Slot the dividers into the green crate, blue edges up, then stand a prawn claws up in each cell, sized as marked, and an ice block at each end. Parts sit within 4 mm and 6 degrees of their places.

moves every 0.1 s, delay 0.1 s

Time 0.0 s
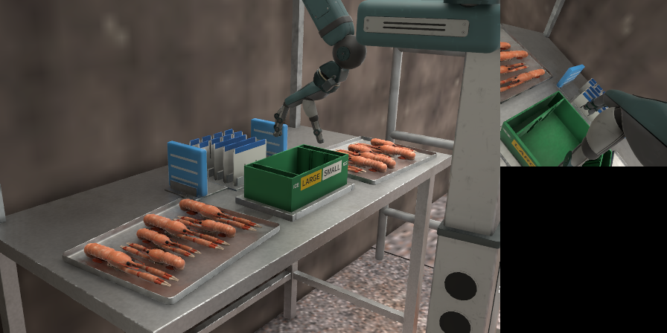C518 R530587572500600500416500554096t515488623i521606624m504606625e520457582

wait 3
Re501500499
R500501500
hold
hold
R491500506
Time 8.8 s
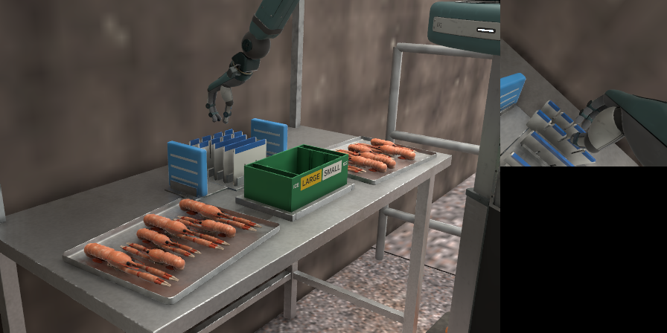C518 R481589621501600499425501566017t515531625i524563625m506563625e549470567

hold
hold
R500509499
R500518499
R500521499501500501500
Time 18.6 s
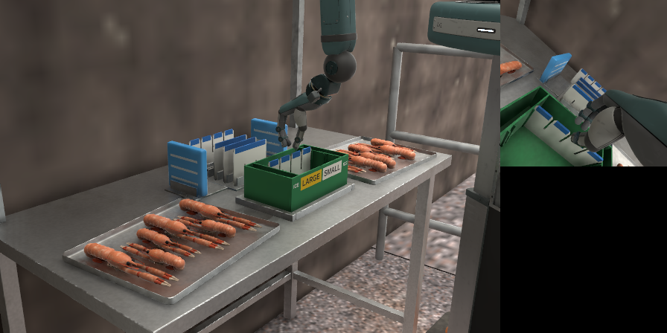C518 R526593582496600501426497568014t515532625i524561626m506561625e552453565

hold
hold
R499499501m500501500
R494493505t500498500i500502500m500502500
R487488511
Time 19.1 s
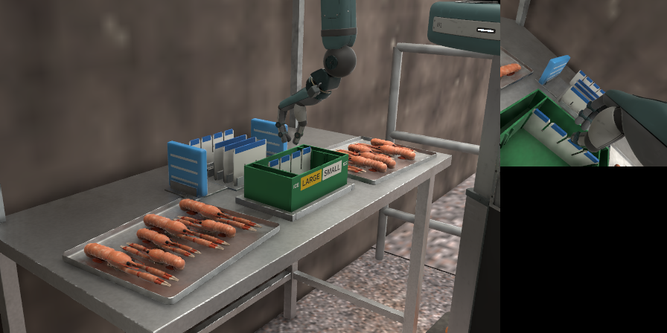C518 R525591583496600501426497568015t515532625i524562626m506562625e552451564

R477491520
R468497528500499499500m500501500
R463501532
R462502533
R462501534500500500500
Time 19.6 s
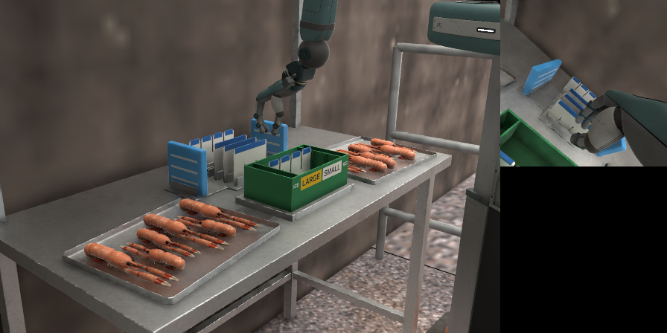C518 R509589597498600501426498567018t515531624i524563626m507563625e552452565

R462501534500500499500
R462500534
R462499534500499500500
R462497533501499500500
R462496533501499500500
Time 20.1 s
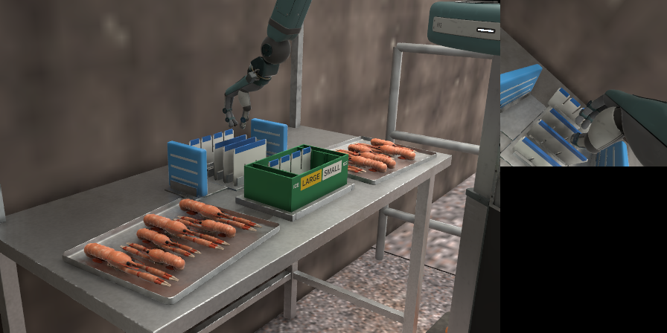C518 R488589616499600500425499566018t515531624i524563626m507563625e550463567

R464496532
R468497529500500500500
R477503521500500500500
R486509512
R494507505501499500500
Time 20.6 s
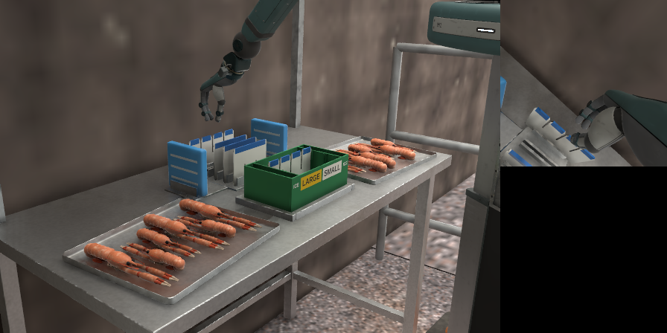C518 R474590628500600500425501566018t515531624i524563626m507563625e548480568

hold
R500500500
hold
R500502500
R500509500
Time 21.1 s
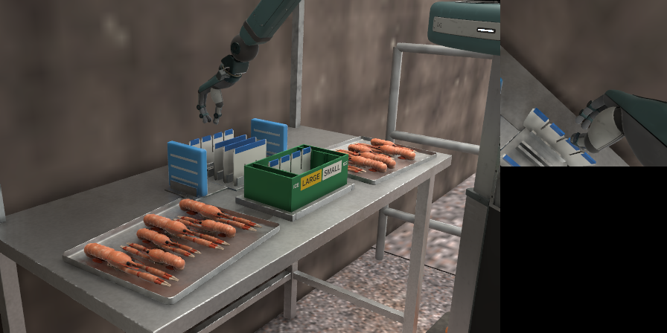C518 R473591629501600500424500565018t515531624i524563626m507563625e548482568

R501517499500501501500
R501520499
R501518499
R501516499
R500514500
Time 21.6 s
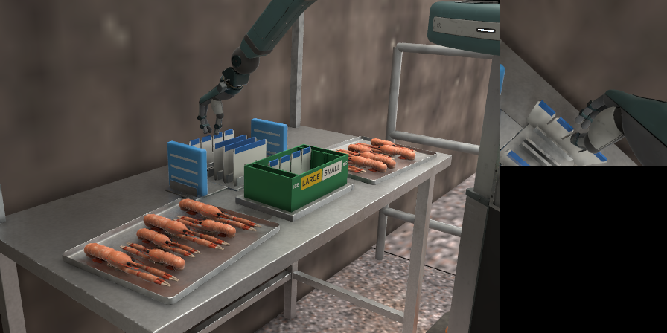C518 R473600628500600500425500566018t515531624i524563626m507563625e549491568

R500512500
R500511500
R500506500
hold
hold
